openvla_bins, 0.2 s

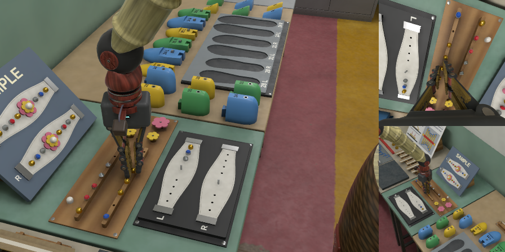R -124 85 890, -1 79 61, -100 1 -3, 8. Camera 651, 0 -79 -62

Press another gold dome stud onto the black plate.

128 127 127 128 128 128 0
